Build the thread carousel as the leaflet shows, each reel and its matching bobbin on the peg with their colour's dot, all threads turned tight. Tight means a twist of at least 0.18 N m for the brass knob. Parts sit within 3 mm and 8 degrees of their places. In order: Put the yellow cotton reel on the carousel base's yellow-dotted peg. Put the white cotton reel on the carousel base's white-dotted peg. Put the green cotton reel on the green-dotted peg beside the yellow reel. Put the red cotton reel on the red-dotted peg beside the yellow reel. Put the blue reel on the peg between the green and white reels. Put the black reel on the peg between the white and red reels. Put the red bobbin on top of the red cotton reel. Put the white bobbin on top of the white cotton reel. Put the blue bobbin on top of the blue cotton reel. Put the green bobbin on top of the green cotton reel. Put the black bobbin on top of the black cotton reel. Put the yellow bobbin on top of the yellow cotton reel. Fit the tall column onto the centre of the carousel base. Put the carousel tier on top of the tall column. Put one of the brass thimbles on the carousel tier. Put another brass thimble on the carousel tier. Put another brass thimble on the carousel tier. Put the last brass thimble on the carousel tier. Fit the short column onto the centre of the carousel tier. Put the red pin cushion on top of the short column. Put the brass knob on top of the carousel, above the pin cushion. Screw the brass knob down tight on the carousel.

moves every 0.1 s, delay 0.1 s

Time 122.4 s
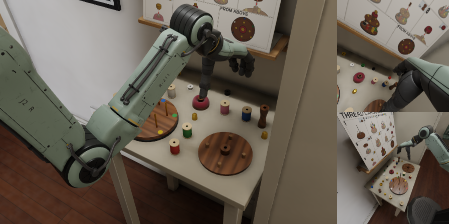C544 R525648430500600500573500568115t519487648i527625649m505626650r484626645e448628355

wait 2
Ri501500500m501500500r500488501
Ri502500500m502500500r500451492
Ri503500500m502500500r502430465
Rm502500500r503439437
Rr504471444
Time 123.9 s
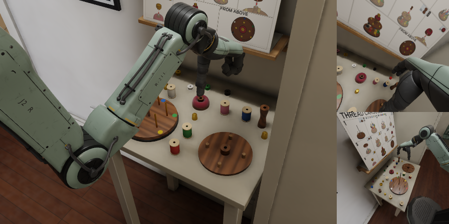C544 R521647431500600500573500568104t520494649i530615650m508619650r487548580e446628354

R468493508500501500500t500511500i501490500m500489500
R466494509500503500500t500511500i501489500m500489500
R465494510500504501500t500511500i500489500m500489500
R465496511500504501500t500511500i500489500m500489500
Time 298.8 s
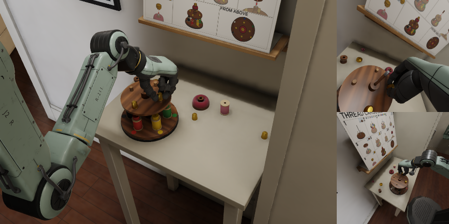C544 R481664438500600500582500558008t520541648i531568650m509569650r487551567e431630339

hold
R500503500
R500506500
R499506500
R499504500t500506499i499497499m499496499
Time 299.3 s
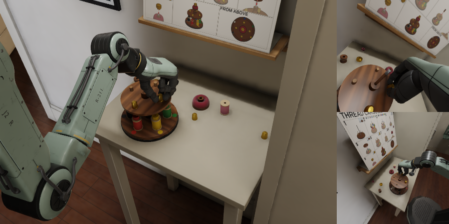C544 R481666438500600500582500558008t520541648i531568650m509569650r487551567e431630338

R500502500t500502500i500499500m500499500
R500501500t500499500i500501500m500501500
hold
Ri500501500
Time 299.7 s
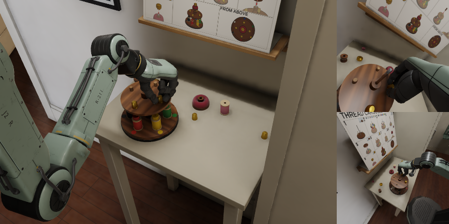C544 R481667438500600500582500558011t520540648i531569650m508570650r487551567e431630338

Rt500499500i500501500m500501500
Rt500497500i500503500m500503500
Rt500494500i500507500m500508500r500499504
Rt500495500i500506500m500506500r500498506
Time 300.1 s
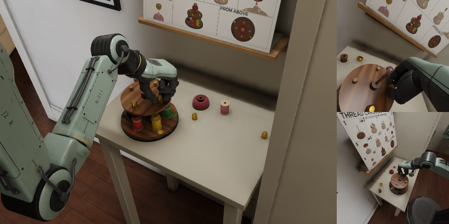C544 R481667438500600500582500558015t519538648i531571650m508572650r487551567e431630338

Rt500498500r500499506
Rt500501501r500499507
R500499500r500499506
R500492500t500501500r500499505
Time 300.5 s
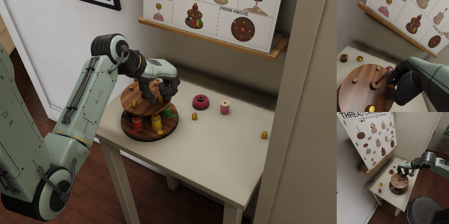C544 R481667438500600500582500558023t519535649i531576650m508577650r487549575e431630338

R501485500t500499500i500501500m500501500r500499503
R505485499499499500500t500498500i500503500m500502500
R511489497t500498500
R522497495500498500500
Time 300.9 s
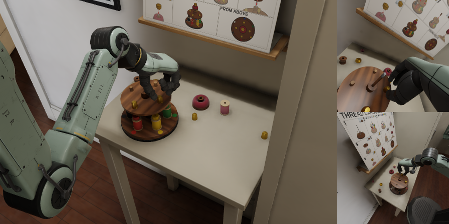C544 R483661438500600500581500558025t519534649i531578650m508578650r487548579e431630339

R532504492500497499500
R540509490499496499500
R544513489499496499500
R546515489499496499500
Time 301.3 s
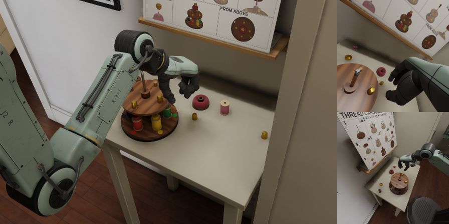C544 R498664433501600499578500563027t519533649i531579650m508579650r487548579e432630341

R546516490499495498500
R546516490499495498500
R546516491499496498500
R546517492500496498500
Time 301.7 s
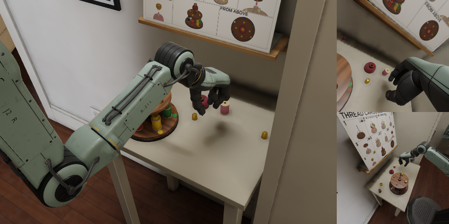C544 R518671428502600497573501568027t519533649i531579650m508579650r487548579e437630346

R547518493500496498500
R547518494499496498500
R546517495499496498500
R543516495499496498500
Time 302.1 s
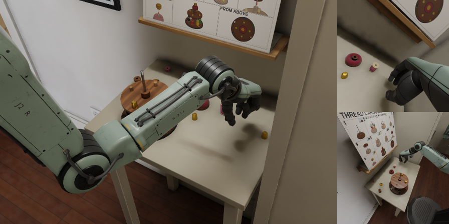C544 R539679424503600496569501573027t519533649i531579650m508579650r487548579e448628352

R540514495499496498500
R532511496500497499500
R523507497500498499500
R511503498
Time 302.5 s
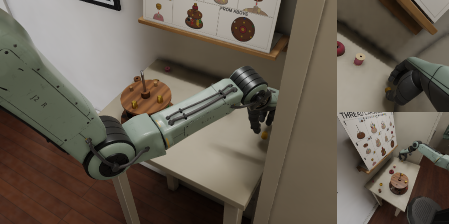C544 R555685422504600496564501576027t519533649i531579650m508579650r487548579e460625356

R503500500
hold
hold
hold
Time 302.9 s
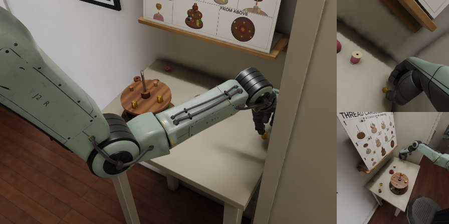C544 R557685421505600495564500577027t519533649i531579650m508579650r487548579e463624357

R499509500
R499517500
R499518500
R500514500t500503500i500498500m500497500
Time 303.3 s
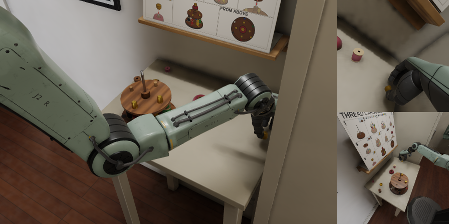C544 R557690421505600495564500577027t519533649i531579650m508579650r487548579e463624357

R500509500t500506500i500495500m500494500
R500505500i500495500
R500502500t500505500i500494500m500494500
Rt500505500i500494500m500494500
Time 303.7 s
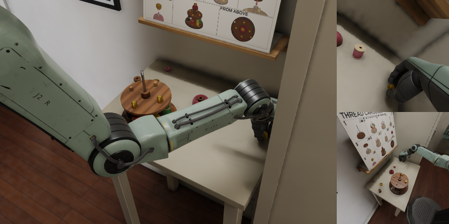C544 R557694421505600495564500577016t519539649i531575650m508574650r487548579e463624357

Rt500505500i500494500m500494500
Rt500500499i500494500m500498499
Ri500494500
Rt500505498i499498499m499496498
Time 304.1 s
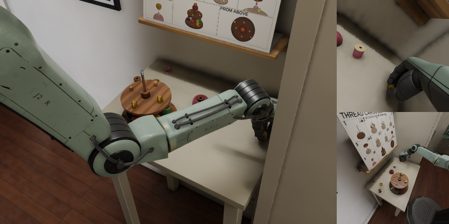C544 R557693421505600495564500577010t520540649i531569651m509570651r487548579e463624357

Rt501511498i499499499m499495499r500501498
Rr500500496
Ri499497499m500495498
Rr500500497
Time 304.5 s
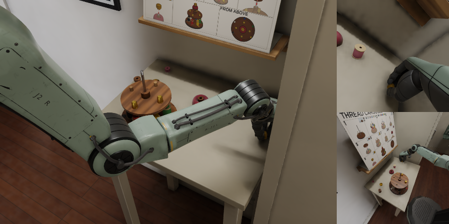C544 R557694421505600495564500577008t520542649i531569650m508570651r487549577e463624357

R499499500t500507498i499496498r500500497
R498492501t500508498r500500497
R495483503r500501497
R486475507r500501497
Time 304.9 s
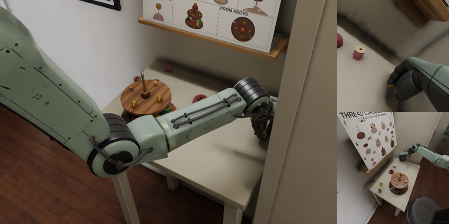C544 R556691422505600496564500577008t520542649i531569650m508569651r487548573e462624357

R477469512
R472466515t500510497i499496499m500494498r500501497
R469467517t500511497i499495499
R467469519r500501498
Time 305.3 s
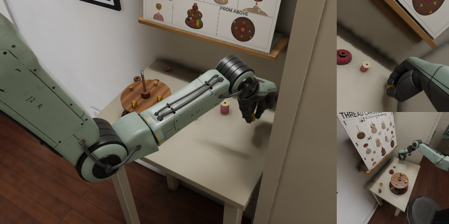C544 R546677427506600496564500577008t520542649i531569650m508569651r487550570e456626356

R465471520m499493497r500501498
R463474521
R461478521r500501499
R459482522
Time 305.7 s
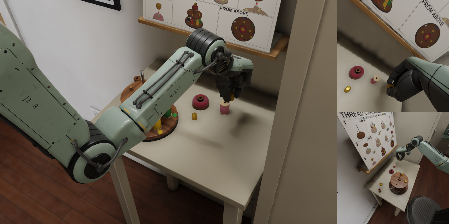C544 R530665437506600495564500577008t520542649i531569650m508569651r487551567e450627356

R458486523
R457490523
R457492522
R456493521
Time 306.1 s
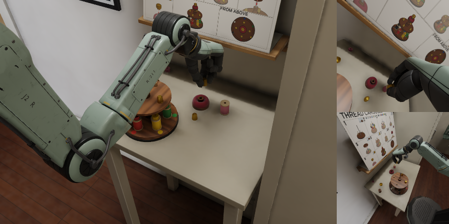C544 R511659447506600495564500577008t520542649i531568650m508569651r487552567e445628357

R455493520
R454495517
R453496515
R452497510
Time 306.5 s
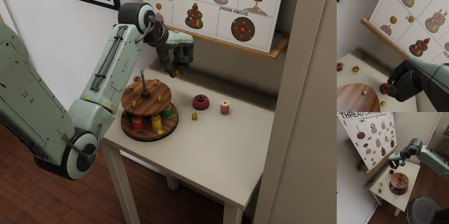C544 R491656456506600495564500577008t520542649i531568650m508569651r487552567e440628359

R451497505
R452497497
R454498491
R462503487
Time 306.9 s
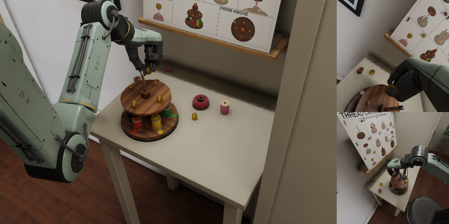C544 R470655458506600496564499577008t520542649i531568650m508569651r487552567e435629356

R471508486t499511497i499495498m500494497
R483511490
R492510494
R497508497
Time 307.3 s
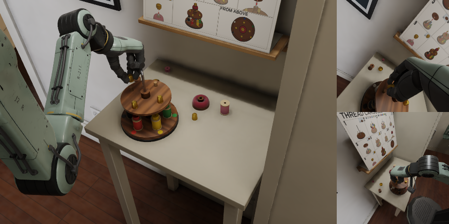C544 R459658453506600496564500577008t519542649i531568650m508569651r487552567e433630349

R500505500
R500503500
R500501500
hold
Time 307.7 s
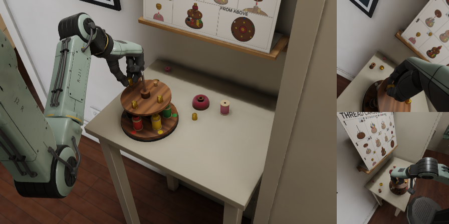C544 R458660453505600495564500577008t519542649i531568650m508569651r487552567e432630348

hold
R500503500
R501507499
R501507499
R500505500
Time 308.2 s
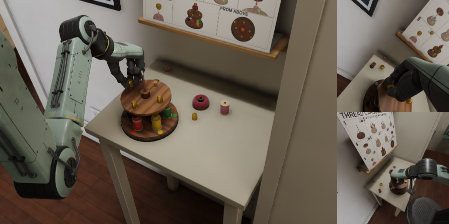C544 R458662452505600495564500577008t519542649i531568650m508569651r487552567e432630347

R500505500
R500505500
hold
hold
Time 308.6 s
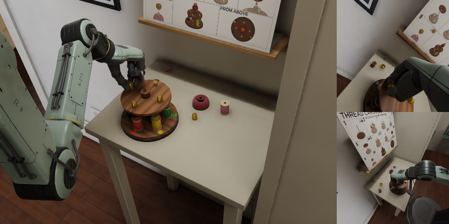C544 R458664453505600495564500577008t519542649i531568650m508569651r487552567e432630347

hold
R500503499
R500506500
R500505500
R500503500t500508497i499497499m500495498
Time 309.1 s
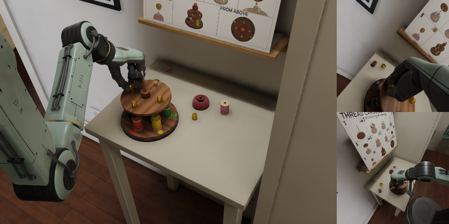C544 R458666452505600495564500577008t519542649i531568650m508569651r487552567e432630346

R500502500t500503499i500499499m500498499
R500502500t500499500i500501500m500501500
hold
Rt500499500i500501500m500501500
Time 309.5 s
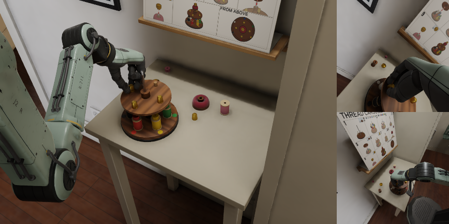C544 R458667452505600495564500577010t519540649i531569650m508570651r487552567e432630346

Rt500499500i500501500m500501500
Rt500497500i500503500m500503500
Rt500494500i500507500m500508499r500499504
Rt500496500i500506500m500506499r500499506
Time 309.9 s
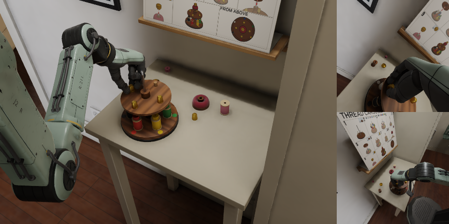C544 R458667452505600495564500577014t519538649i531571650m508572651r487552567e432630346

Rm500503499r500499506
Rr500499507
R500498500r500499506
R500491500r500498505
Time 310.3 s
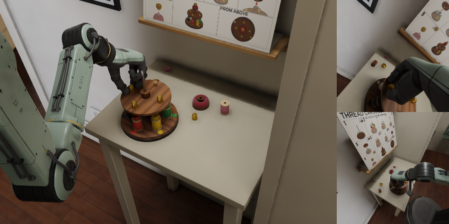C544 R458667452505600495564500577023t519535649i531576650m508577650r487550576e432630346

R500483500500499500500i500501500m500501500r500499503
R502481502500496500500t501498499i500503500m500502500
R505482504500492500500
R510482508500488501500
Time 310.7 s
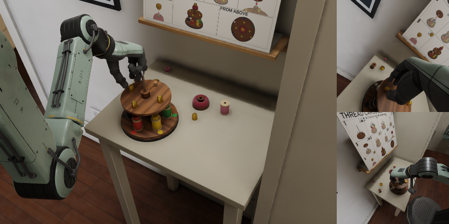C544 R459660453506600496561500580025t519534649i531578650m508578650r487549580e432630347

R516482513500485501500t500499500
R521483515501484501500
R524486514501483501500
R528492510500482501500
